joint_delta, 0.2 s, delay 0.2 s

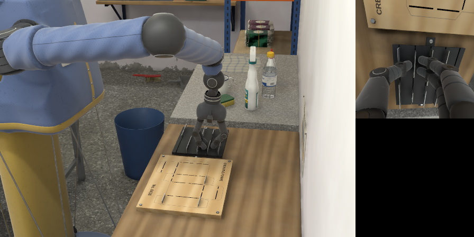R joints 102 7 -115 106 -65 10 -2, 625 118 35, -7 -1 -100, -98 -16 7, 13, tips 0 -18 176, 15 17 178, -15 17 178. Torso joints 711. Base. Camera 1135 -1424 936, -34 83 -44, 93 36 -4

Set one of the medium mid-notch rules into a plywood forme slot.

R499500500500501500500489t500506500i500493500m500494500 B500500500
